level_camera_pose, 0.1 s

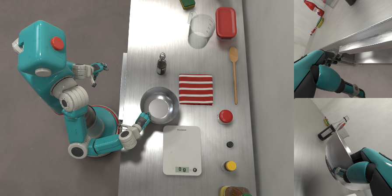R -16 1175 286, 28 87 40, 49 -49 72, 0, tips 12 26 82, 14 35 83, 3 33 81, -9 29 80, -18 31 72. L -232 1215 499, 0 100 0, -73 0 -68, 63, tips 10 8 81, 14 -69 82, 3 -70 83, -8 -70 80, -19 -69 68. Camera 2162, -1 95 30, 100 1 0
R496794322528587540549451572000t500500500i500500500m500500500r500500500l500500500 L442804375500600500427500432063t500500500i500500500m500500500r500500500l500500500

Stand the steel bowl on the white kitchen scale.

R503793311536585538558448563000t498517492i499486494m500499500r501498499l501499500
